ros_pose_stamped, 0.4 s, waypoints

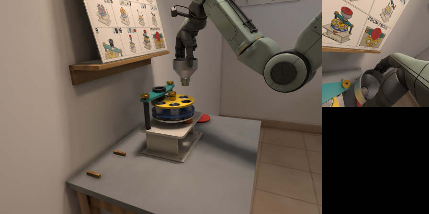R 541 -416 298, 3 -6 -100, 37 -93 7, 93, tips 20 1 150, 30 113 151, 8 114 150, -14 51 67. Camera 500 439 397, 17 -93 -32, -99 -15 -6
pose: {position: {x: 0.5412, y: -0.4155, z: 0.2982}, orientation: {x: 0.982, y: 0.188, z: 0.009, w: 0.034}}
gripper: {position: 0.0932}
thumb: {thumb_x: 0.0198, thumb_y: 0.0014, thumb_z: 0.1496}
index: {index_x: 0.0305, index_y: 0.1135, index_z: 0.1507}
middle: {middle_x: 0.0082, middle_y: 0.1139, middle_z: 0.1500}
ring: {ring_x: -0.0136, ring_y: 0.0512, ring_z: 0.0671}

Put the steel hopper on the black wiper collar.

pose: {position: {x: 0.5825, y: -0.3355, z: 0.3369}, orientation: {x: 0.990, y: 0.140, z: 0.005, w: 0.026}}
gripper: {position: 0.0783}
thumb: {thumb_x: 0.0197, thumb_y: 0.0178, thumb_z: 0.1508}
index: {index_x: 0.0297, index_y: 0.1062, index_z: 0.1517}
middle: {middle_x: 0.0083, middle_y: 0.1051, middle_z: 0.1500}
